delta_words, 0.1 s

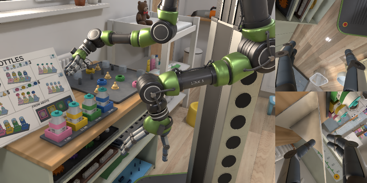R -302 438 1147, -30 41 -86, 71 -51 -49, 30, tips 0 -24 145, 12 23 147, -12 23 146. L 50 544 711, -30 95 -5, 94 30 16, 126, tips 0 75 145, 12 -74 147, -12 -74 147. Base. Camera 592, 2 41 91, 100 -5 0

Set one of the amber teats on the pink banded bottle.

R left 16 near 24 tipaway 0 open 1t500500500i500500500m500500500 L right 0 B500500500
